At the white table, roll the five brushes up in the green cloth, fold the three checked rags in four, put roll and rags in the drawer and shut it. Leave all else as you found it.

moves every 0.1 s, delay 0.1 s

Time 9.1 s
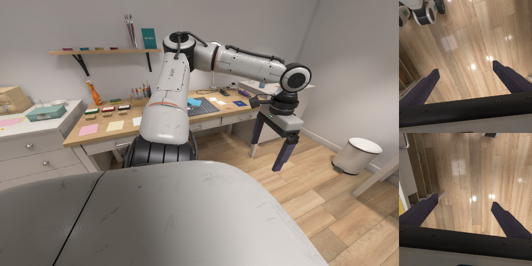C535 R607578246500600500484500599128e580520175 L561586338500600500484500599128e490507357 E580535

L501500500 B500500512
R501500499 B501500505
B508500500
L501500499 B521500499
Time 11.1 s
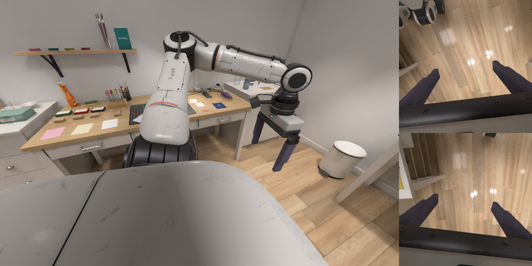C535 R607578246500600500484500599128e581521177 L561586338500600500484500599128e488507357 E580535

B501500459
B501500452
B501500447
R500500499 B501500442
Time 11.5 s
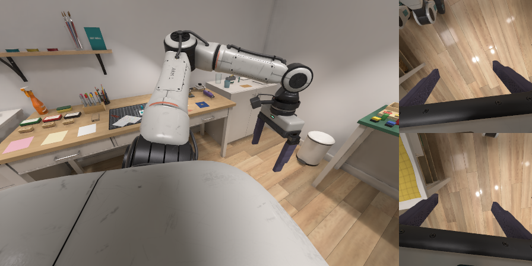C535 R607578245500600500484500599128e580521176 L561586338500600500484500599128e490507357 E580535

B502500436
B502500431
L501500499 B501500428
B501500425
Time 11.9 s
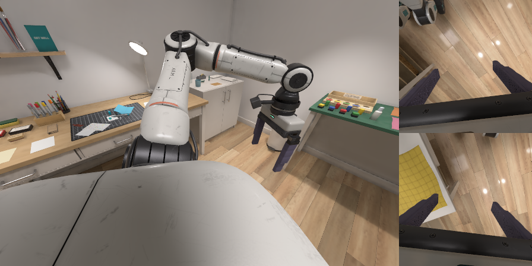C535 R607578245500600500484500599128e580521176 L561586338500600500484500599128e490507357 E580535

B501500422
B502500420
B502500418
B501500417
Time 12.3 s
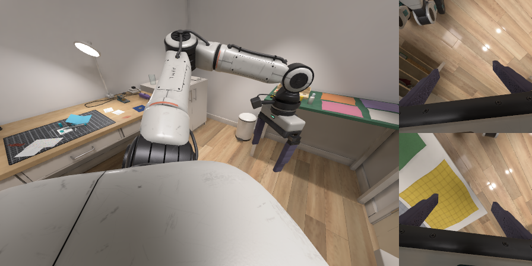C535 R607578245500600500484500599128e582521179 L561586338500600500484500599128e486507357 E580535

B501500418
B502500419
B502500420
B501499422
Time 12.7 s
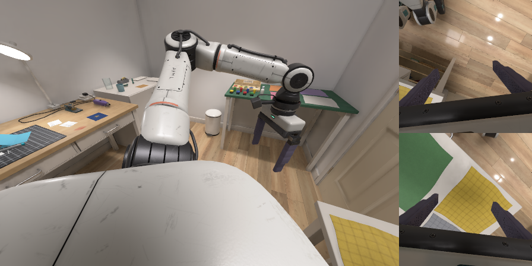C535 R607578245500600500484500599128e582521179 L561586338500600500484500599128e486506357 E580535

B501499425
B501500429
B501500432
B501500437
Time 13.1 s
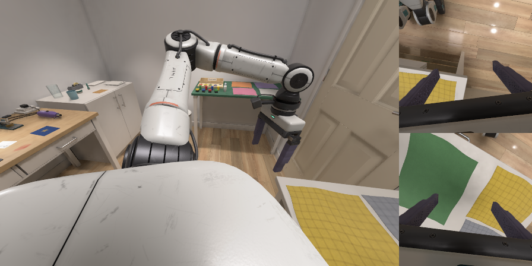C535 R607578245500600500484500599128e581521178 L561586338500600500484500599128e486506357 E580535

B501500442
B501500448
L499500501 B501500454
B501500460
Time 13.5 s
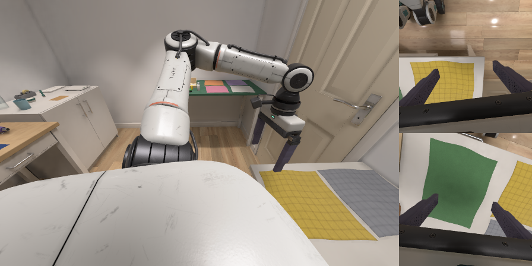C535 R607578245500600500484500599128e581521177 L561586338500600500484500599128e487507357 E580535

R500500501 B501500467
B501500474
B500500482
B500500489
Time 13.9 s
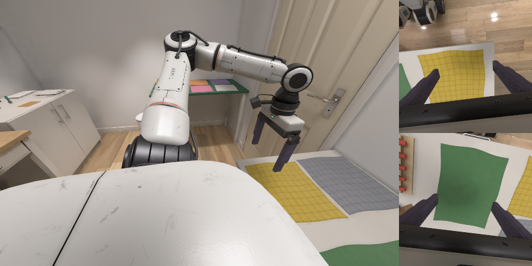C535 R607578246500600500484500599128e581521177 L561586338500600500484500599128e489507357 E580535

R499499501 L499500501
R500500501
hold
hold
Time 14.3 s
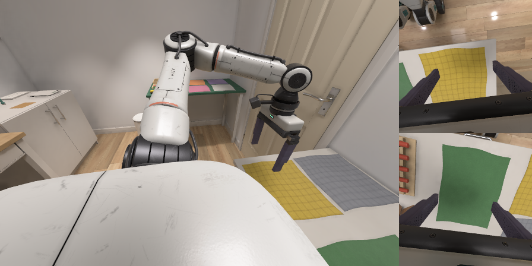C535 R607578246500600500484500599128e580521176 L561586338500600500484500599128e489507357 E580535

hold
E492502
E472505
E442509
E410514
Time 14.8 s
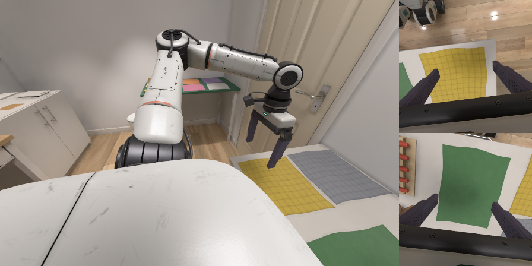C535 R606578253500600500477500597128e583520182 L554586342500600500477500597128e481507356 E576536

E382519
E361523
E349525
E346525
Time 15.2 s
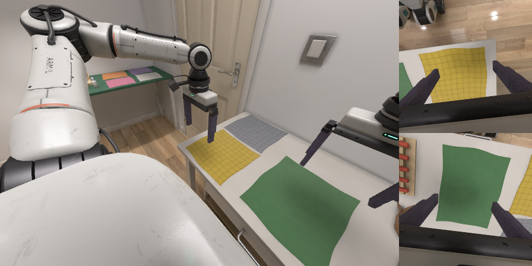C540 R580576302500600500432500574128e596519229 L491584354500600500432500574128e420505331 E547540

E354524
E371521
E396517
E428512
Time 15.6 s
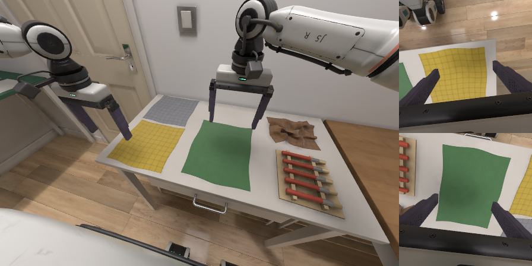C546 R523574336500600500402500521128e578517286 L420582326500600500402500520128e376503266 E511546

hold
hold
hold
hold
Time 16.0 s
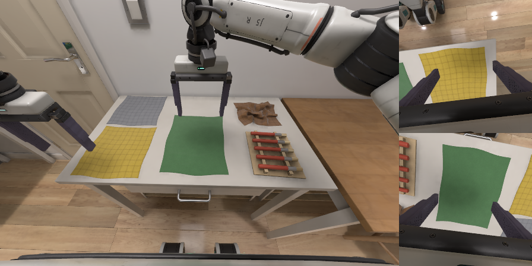C548 R503573339500600500400500502128e566516300 L403581310500600500400500502128e372502243 E500548

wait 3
R501500499500501500460
R503501499500502500460
R508502497500506500460
R513503494500510500460
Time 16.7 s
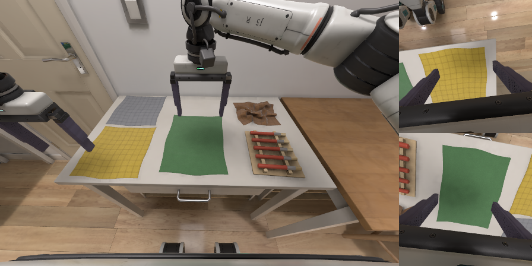C548 R504574338500600500400500504114e568516300 L403581310500600500400500502128e372502243 E500548

R518504491500513500460
R521504490500516500460
R523505490500517500468
R523505490499517500500
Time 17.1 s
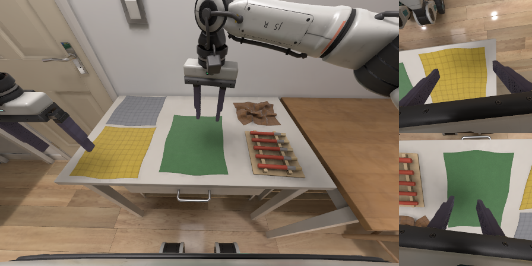C548 R510575335500600501403500523044e576516299 L403581310500600500400500502128e371502243 E500548

R522505490499516500500
R522505490500516500500
R522505490500517500500
R523504490499517500500
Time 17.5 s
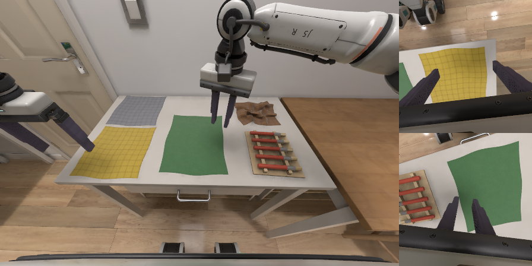C548 R520577330500600501411500546032e587517296 L403581310500600500400500502128e372502243 E500548

R523505490499516500500
R522505490500516500500
R522505490500517500500
R523505490499517500500
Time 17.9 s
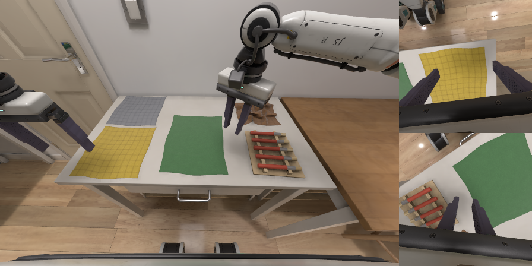C548 R530580326500600501426499567032e597518291 L403581310500600500400500502128e371502243 E500548

R523505490499516499500e519500488
R522505490499516499500e520498486
R522504490500517500500
R522504490500517500500
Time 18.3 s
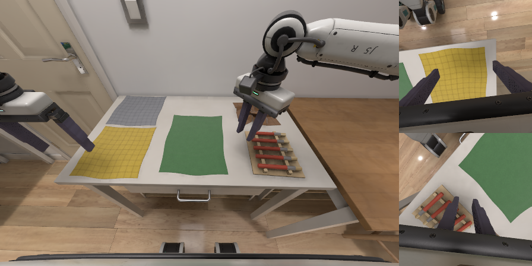C548 R540582321500600500446500584032e606518285 L403581310500600500400500502128e372502243 E500548

R522505490500516500500
R522505490500516500500
R523505490499517500500
R523505490499517500500
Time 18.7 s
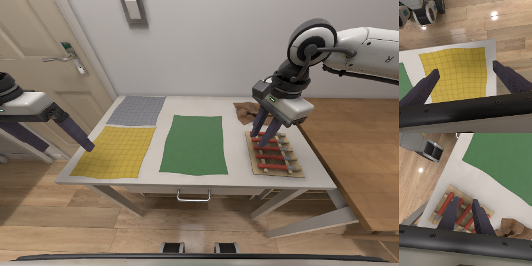C548 R551584316499600501472499596032e617520276 L403581310500600500400500502128e371502243 E500548

R522505490500516499500
R522505489500516499500
R522507490500516500500
R522510491499514500500
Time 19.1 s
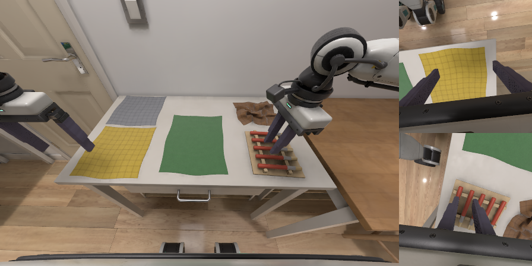C548 R561586311500600501498499600032e624523268 L403581310500600500400500502128e372502243 E500548

R521518491499510500500
R518525492500506500500
R515527493
R512525494
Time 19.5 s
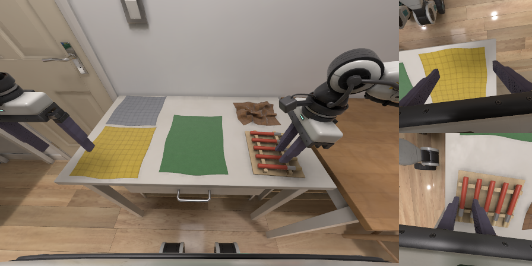C548 R569594308499600500511500599032e628526262 L403581310500600500400500502128e371502243 E500548

R508516497e503503494
R504507499
R501502500
hold
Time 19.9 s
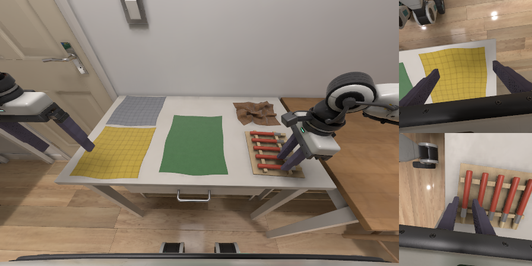C548 R573601306500600500511500599032e631529258 L403581310500600500400500502128e371502243 E500548

hold
R500500500
R500502500
R500505500
R500508500
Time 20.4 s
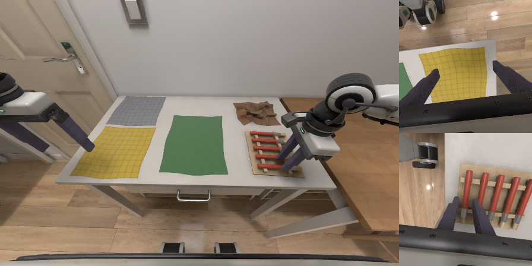C548 R573602306500600500511500599032e631529258 L403582310500600500400500502128e371502243 E500548

R500511501
R500513501500499499500
R500512500
R500510500
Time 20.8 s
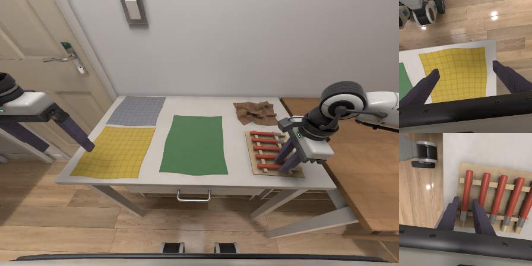C548 R573606307500600500510500599032e630530259 L403581310500600500400500502128e371502243 E500548

R500507500
hold
hold
R500500500
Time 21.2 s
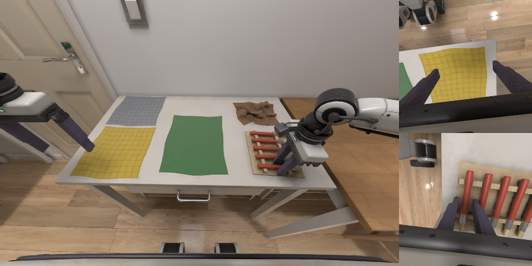C548 R573610307501600500510500600032e630531260 L403581310500600500400500502128e372502243 E500548

hold
hold
R500500500500500500494
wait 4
R500500500500500500494
hold
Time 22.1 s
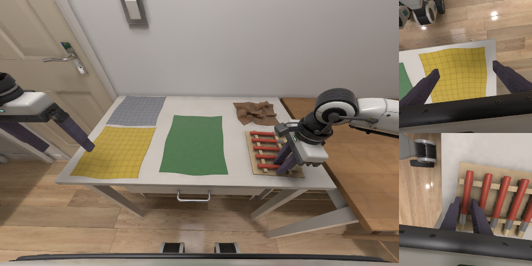C548 R573610307501600500510500600020e630531260 L403581310500600500400500502128e371502243 E500548

R500500500500500500494
hold
R500500500500500500494
hold
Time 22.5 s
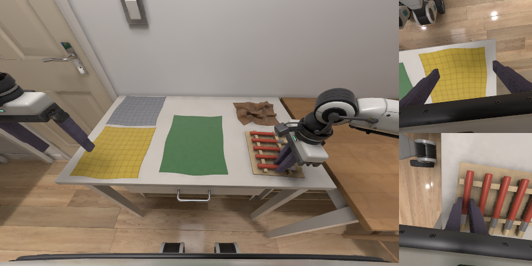C548 R573610307501600500510500600015e630531260 L403582310500600500400500502128e371502243 E500548

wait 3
R500499500
R500497500
R500492500
R500487500
R496484500499499501500
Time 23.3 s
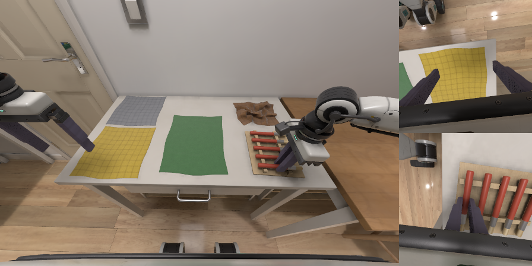C548 R573608307501600500510500600015e630531259 L403581310500600500400500502128e371502243 E500548

R488484501
R476489502
R465494503500499500500e483491527
R458498503e476491533
